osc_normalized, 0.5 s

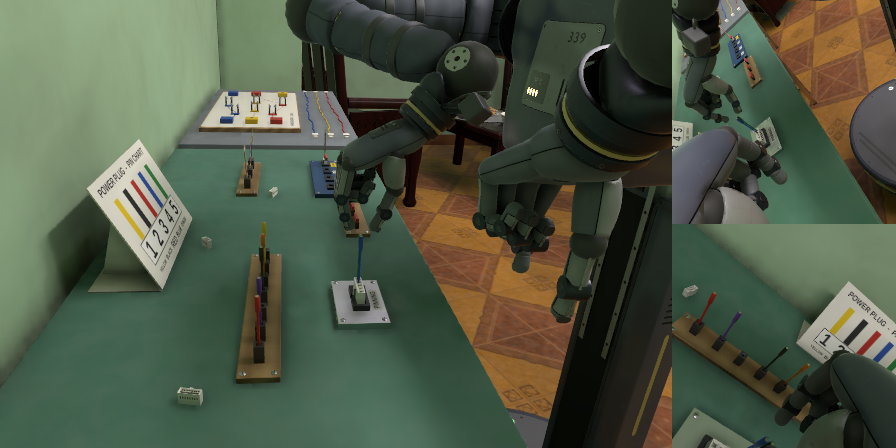R 388 29 124, 7 -1 -100, 99 -14 7, 9, tips 15 30 124, 15 63 126, 7 43 73, -10 41 64, -21 39 59. L 331 315 193, 1 0 -100, 14 99 0, 35, tips 15 -12 125, 15 -81 126, 6 -43 74, -10 -40 66, -21 -39 60. Base. Camera 574 617 383, -23 -89 -39, -97 23 3

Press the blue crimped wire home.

[0.115, -0.016, -0.004, 0.000, 0.000, 0.000, 0.82, 0.000, 0.000, 0.000, 0.000, 0.000, 0.000, 0.000, 0.000, 0.000, 0.000, -0.007, 0.009, 0.000, 0.000, 0.000, 0.000, 0.000, 0.000, 0.000, 0.000, 0.000, 0.26, 0.000, 0.000, 0.000, 0.000, 0.000, 0.000, 0.000, 0.000, 0.000, 0.000, 0.000, 0.000, 0.000, 0.000, 0.000, 0.000, 0.000, 0.000]
